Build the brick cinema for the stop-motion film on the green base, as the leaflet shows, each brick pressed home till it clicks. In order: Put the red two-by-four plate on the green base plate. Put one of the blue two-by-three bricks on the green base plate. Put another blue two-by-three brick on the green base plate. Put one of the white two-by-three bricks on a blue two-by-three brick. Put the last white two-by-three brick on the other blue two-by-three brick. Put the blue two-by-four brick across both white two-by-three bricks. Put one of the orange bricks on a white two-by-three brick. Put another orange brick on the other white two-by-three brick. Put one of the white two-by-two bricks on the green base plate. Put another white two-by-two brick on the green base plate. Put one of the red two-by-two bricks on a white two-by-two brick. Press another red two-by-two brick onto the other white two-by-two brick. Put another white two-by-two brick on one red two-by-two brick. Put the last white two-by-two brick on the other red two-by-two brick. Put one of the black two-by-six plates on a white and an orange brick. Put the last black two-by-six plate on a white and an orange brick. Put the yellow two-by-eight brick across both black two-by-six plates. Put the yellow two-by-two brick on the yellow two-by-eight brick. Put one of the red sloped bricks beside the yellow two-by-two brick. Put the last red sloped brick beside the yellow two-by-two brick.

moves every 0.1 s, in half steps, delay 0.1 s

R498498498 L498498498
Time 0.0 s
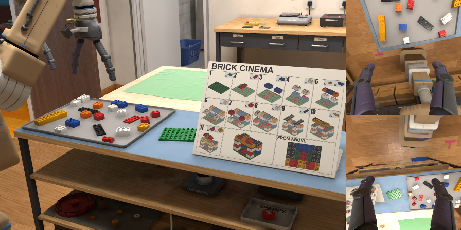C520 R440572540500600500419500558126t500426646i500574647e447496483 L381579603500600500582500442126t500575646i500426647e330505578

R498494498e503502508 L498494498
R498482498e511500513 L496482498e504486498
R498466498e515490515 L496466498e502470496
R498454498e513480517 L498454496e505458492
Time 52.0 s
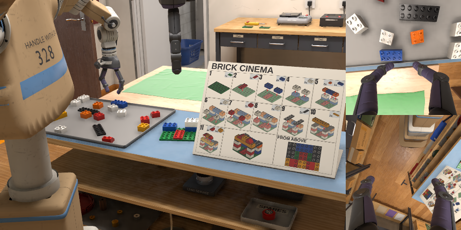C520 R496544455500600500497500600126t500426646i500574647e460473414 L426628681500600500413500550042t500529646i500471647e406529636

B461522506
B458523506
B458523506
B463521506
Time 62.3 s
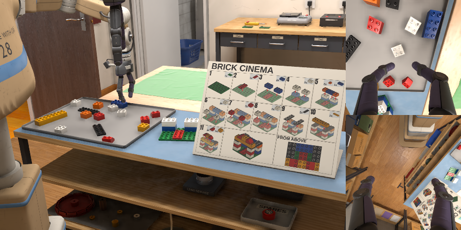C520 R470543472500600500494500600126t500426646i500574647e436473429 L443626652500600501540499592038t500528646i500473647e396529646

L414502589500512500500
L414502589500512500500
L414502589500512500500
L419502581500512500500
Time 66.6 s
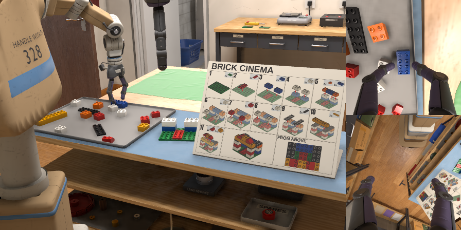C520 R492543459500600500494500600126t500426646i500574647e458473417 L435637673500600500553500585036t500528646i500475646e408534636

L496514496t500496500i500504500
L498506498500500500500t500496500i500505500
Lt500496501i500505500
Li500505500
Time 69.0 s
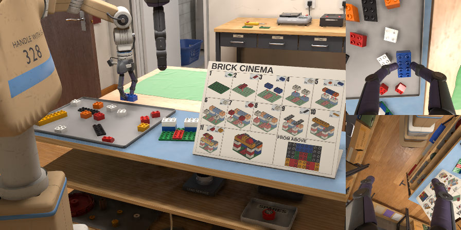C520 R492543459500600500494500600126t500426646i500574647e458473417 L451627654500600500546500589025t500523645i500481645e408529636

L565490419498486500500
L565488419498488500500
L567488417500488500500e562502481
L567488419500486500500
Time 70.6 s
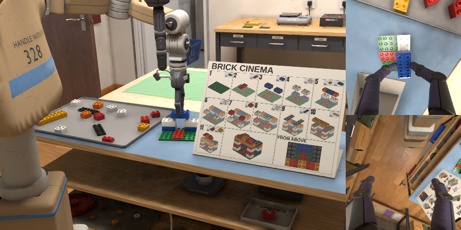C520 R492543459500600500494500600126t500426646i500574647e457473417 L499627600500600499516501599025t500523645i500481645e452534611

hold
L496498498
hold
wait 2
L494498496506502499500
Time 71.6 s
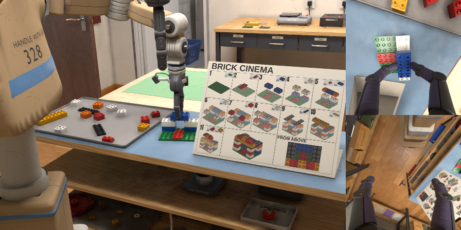C520 R492543459500600500494500600126t500426646i500574647e458473417 L498628600502600504517496598025t500522645i500481645e451534611

L501496494
L497498494
L492498497
L492498499
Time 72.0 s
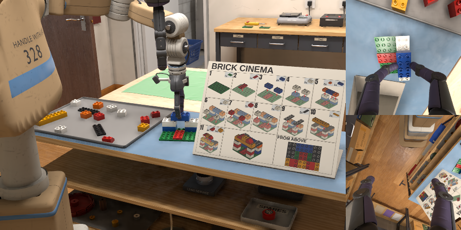C520 R492543459500600500494500600126t500426646i500574647e458473417 L499628600502600504517496598025t500522645i500481645e451534611

L498502500
L500512500
L498522498
L498520500
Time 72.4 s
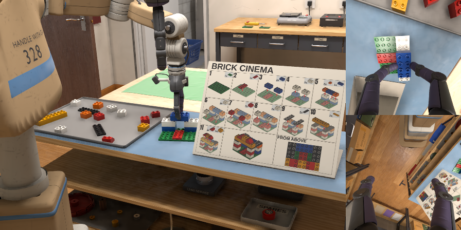C520 R492543459500600500494500600126t500426646i500574647e458473417 L498629600501600504517496598025t500522644i500481645e452535611

hold
L498514500
hold
Lt500477491i500532485
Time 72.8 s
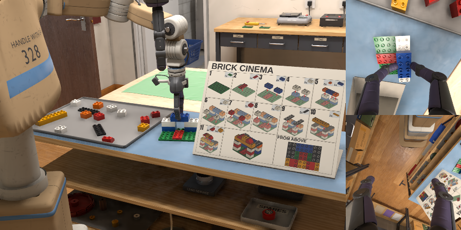C520 R492543459500600500494500600126t500426646i500574647e458473417 L498630600502600504517496598024t500523644i500482644e452535610

L498506500t500492498i500512497
L498500500t500501500i500500501
L498498500t500503500i500498500
L498494500t500504500i500497500
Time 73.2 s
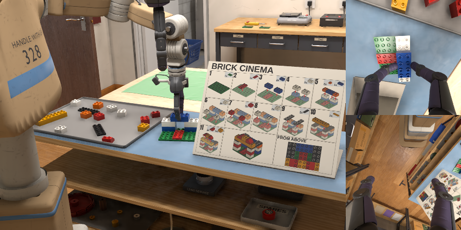C520 R492544459500600500494500600126t500426646i500574647e458473417 L498629600501600504517496598029t500525645i500479645e452535611

L492480501
L484466503500498500500
L461466515500490500500t500498500
L435474529500482500500t500500501i500496501
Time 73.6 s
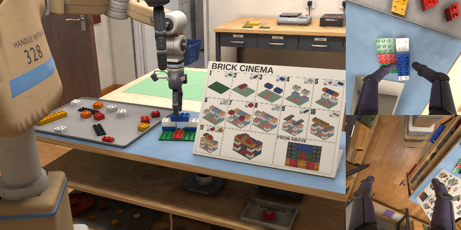C520 R492543459500600500494500600126t500426646i500574647e457473417 L495625602501600504514496599033t500527645i500478645e448533615

L412484541500472502500t500501501i500495501
L398494547498466502500i500495501
L391502551498462502500t500502501i500496501
L391504549498462500500
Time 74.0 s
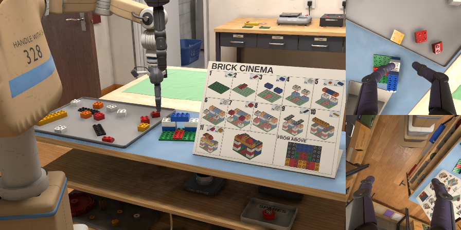C520 R492543459500600500494500600126t500426646i500574647e458473417 L475623612500600504490496599039t500528646i500473646e430532629

L391506549498464500500
L393506549498464502500
L393504549498464502500
L391504551498462500500
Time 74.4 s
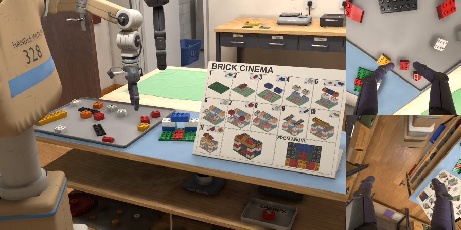C520 R492543459500600500494500600126t500426646i500574647e458473417 L452625623499600503464497593041t500529646i500472647e408529636

L391504549498464500500
L393506549498464500500
Re501500508 L393506549498464500500e408478494
L393504549498464500500
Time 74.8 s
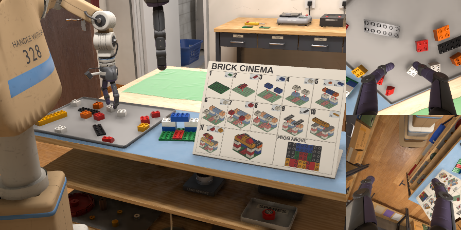C520 R492543459500600500494500600126t500426646i500574647e458473417 L429627634499600501440498580041t500529646i500472647e387524637

L398508547498464498500
L402512546500466500500
L423514536500474500500
L448518522500484500500
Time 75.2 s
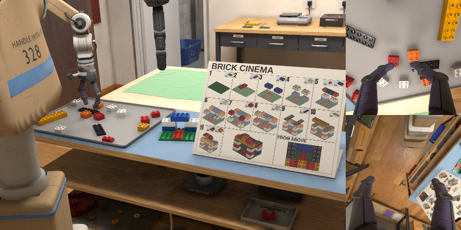C520 R492543459500600500494500600126t500426646i500574647e458473417 L409630644500600500422500563041t500529646i500472647e373519634

L473518510500492498500
L488514503
hold
hold
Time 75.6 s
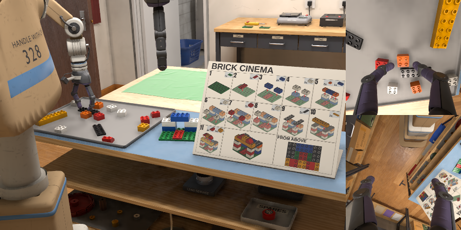C520 R492543459500600500494500600126t500426646i500574647e458473417 L406634645500600500420500560041t500529646i500472647e373520634

hold
L498508498
L500518498t500494500i500505500
L500522498
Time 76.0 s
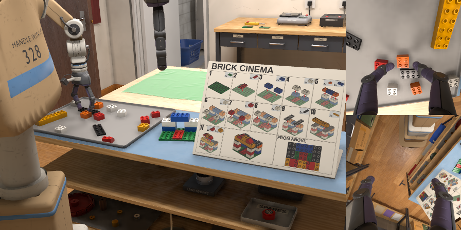C520 R492543459500600500494500600126t500426646i500574647e458473417 L406636645500600500420500560040t500528646i500472647e375521634

L498522498t500494500i500505500
L498516498t500494500i500505500
L498506498t500494500i500505500
Lt500498499i500502499
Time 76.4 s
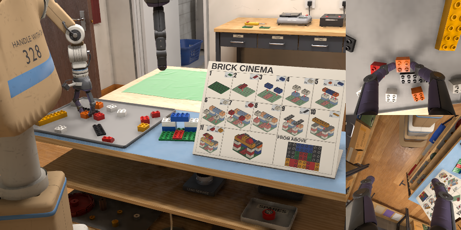C520 R492543459500600500494500600126t500426646i500574647e458473417 L406640645500600500420500560029t500522647i500477647e377522635

L498496498t500488495i500519493
L500482498t500477489i500535483
L506466495500502500500t500469484i500544474e480496494
L526452482500512502500i500543475
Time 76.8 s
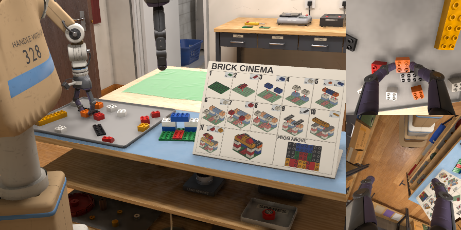C520 R492543459500600500494500600126t500426646i500574647e458473417 L406636645500600500420500561025t500520645i500478646e375521634

L549446470500522500500i500543475
L570454458500530500500
L584468451500536500500
L593480448500538502500
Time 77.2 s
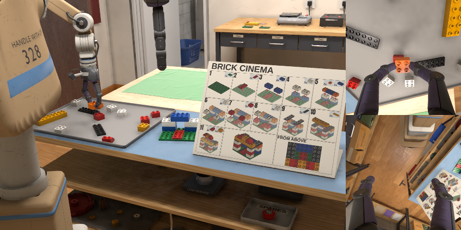C520 R492543459500600500494500600126t500426646i500574647e458473417 L420627637500600500435500576025t500519645i500478646e379521635

L595486446500538500500
L595488446500538500500
L593488446500536500500
L595488446500538500500
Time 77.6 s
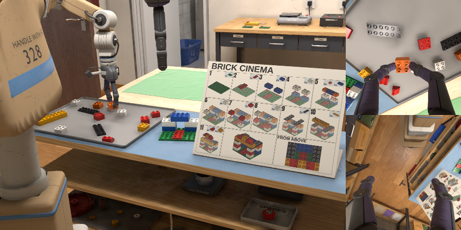C520 R492543459500600500494500600126t500426646i500574647e458473417 L441625626500600500458500591025t500519645i500478646e397527637

L593488448500538500500
L593488448500536500500
L593488446500536500500e601508475
L591488446500536500500
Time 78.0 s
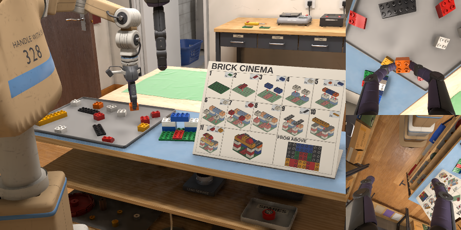C520 R492543459500600500494500600126t500426646i500574647e457473417 L462624615499600499485500599025t500519645i500478646e418530634

L591488448502536498500
L587494449500536498500
L580498453500532498500
L557508465500522498500
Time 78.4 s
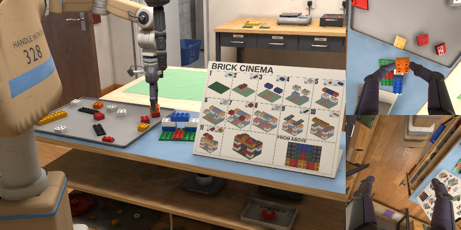C520 R492543459500600500494500600126t500426646i500574647e457473417 L481623605500600500511500599025t500519645i500478646e437532625

L532516479502512500500
L513518491
L502514496500502498500
L496510498
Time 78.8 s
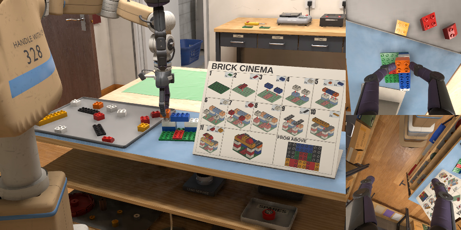C520 R492543459500600500494500600126t500426646i500574647e457473417 L486627602500600500517500599025t500519645i500478646e442534621

hold
L498498498
hold
hold
hold
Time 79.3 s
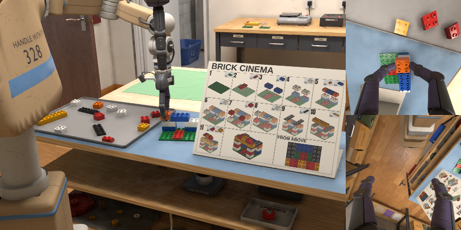C520 R492543459500600500494500600126t500426646i500574647e457473417 L486628602500600500517500599025t500519645i500478646e442534621

L500498500498500500500
L502500500
L502502502498500500500
L502502502
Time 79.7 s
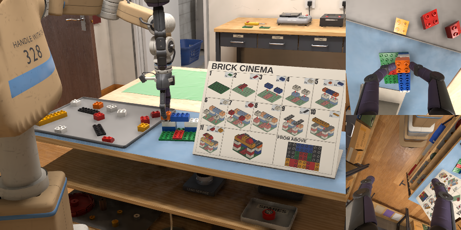C520 R492543459500600500494500600126t500426646i500574647e457473417 L487628603500600498517502599025t500519645i500478646e442535620

L500500498
L497498494
L496496496
L498498502
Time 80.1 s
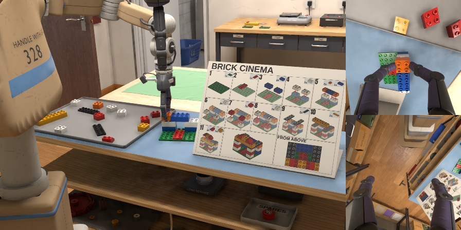C520 R492543459500600500494500600126t500426646i500574647e457473417 L487629602500600498517502599025t500519645i500478646e442535620

hold
L496502498
L496512496
L496520496
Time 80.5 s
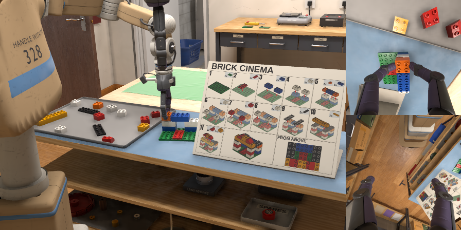C520 R492543459500600500494500600126t500426646i500574647e457473417 L487630603500600498517502599025t500519645i500478646e442535620

L496518498
hold
hold
hold
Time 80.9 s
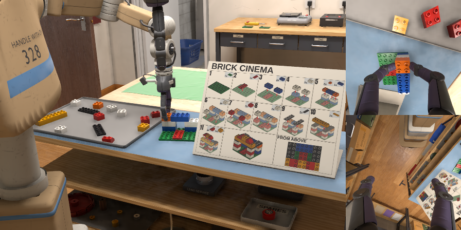C520 R492543459500600500494500600126t500426646i500574647e458473417 L487630603500600498517502599024t500519645i500478645e442536620

L496506498t500477490i500534484
L496500496t500492497i500513496
L496498496t500501500i500499500
L496494498t500503500i500497500
L494478499t500504500i500496500
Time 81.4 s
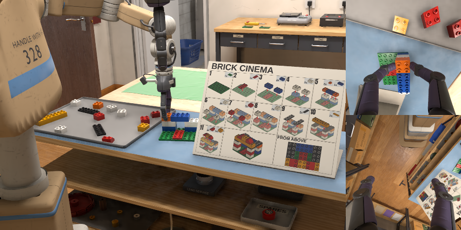C520 R492543459500600500494500600126t500426646i500574647e458473417 L487630603500600498517502599028t500521645i500477646e442536620

L488460505t500507500i500495500
L468452523500502500500t500507501i500495501
L448458544500504500500
L424476566500506500500
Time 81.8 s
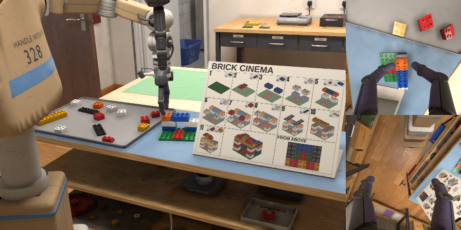C520 R492543459500600500494500600126t500426646i500574647e457473417 L483623607500600498518502598041t500529645i500471646e435531626

L407492582500508502500
L402504586502508502500t500501500
L402508588502508500500
L400510588500508500500
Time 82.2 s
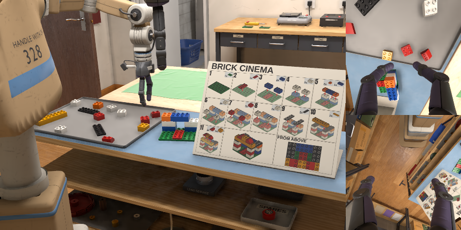C520 R492543459500600500494500600126t500426646i500574647e457473417 L464622624500600499523501597043t500530646i500470647e414529635

L398510590500508500500
L400510590502508500500
L400510590502508500500
L402510588502508500500
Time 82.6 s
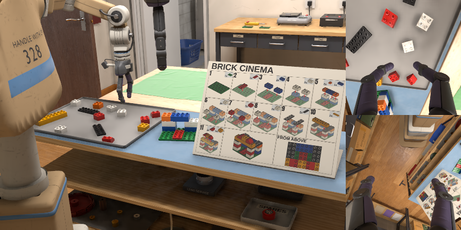C520 R492543459500600500494500600126t500426646i500574647e458473417 L443625644500600499529501596044t500530646i500470647e396526637

L400510590502508500500
Re501500508 L404512584502508500500e464498497
L409514580502506500500e478506498
L430516562502504498500
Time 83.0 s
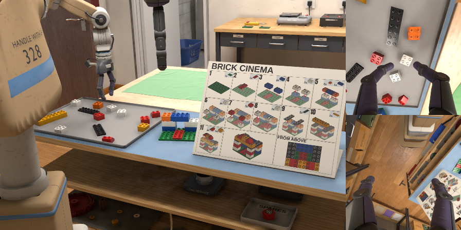C520 R492543459500600500494500600126t500426646i500574647e457473417 L422628663500600499535501594044t500530646i500470647e387525637

L450520544502504498500
L474518522
L490514505
L498508498
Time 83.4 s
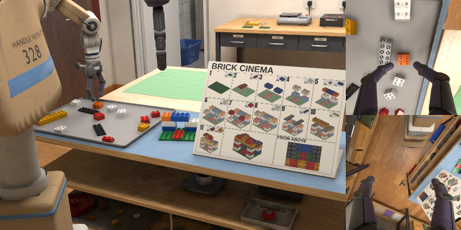C520 R492543459500600500494500600126t500426646i500574647e457473417 L413633672500600500537500593044t500530646i500470647e388526637

L498500496
hold
L498496498500500500500
hold
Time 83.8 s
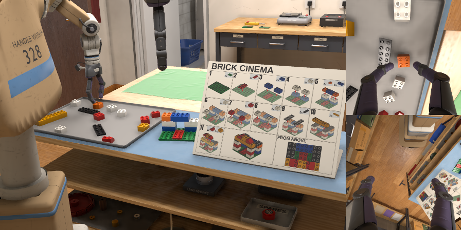C520 R492543459500600500494500600126t500426646i500574647e457473417 L413634672500600500537500593044t500530646i500470647e388526637

hold
L500506496
L500516496t500495500i500505500
L500520498
